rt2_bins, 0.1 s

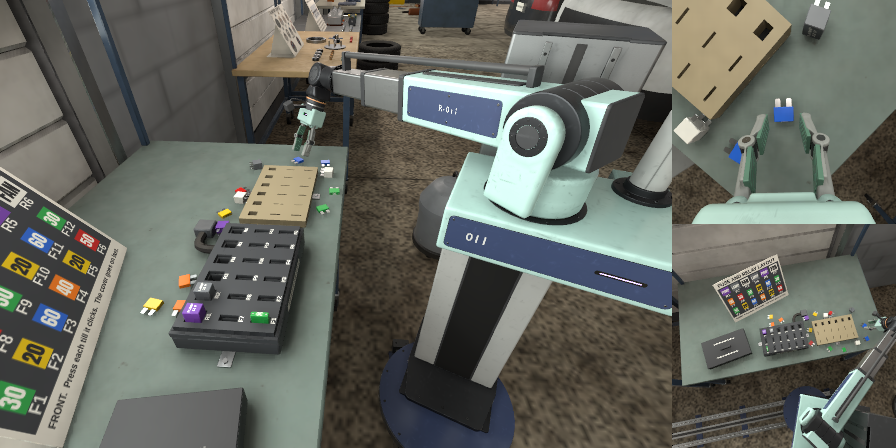R -227 -643 40, 39 -17 -90, -40 -91 0, 40. Base. Camera 646 -88 537, -71 -35 -62, -44 90 0

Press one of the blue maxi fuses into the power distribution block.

0 128 128 125 128 128 128 149 128 128 128
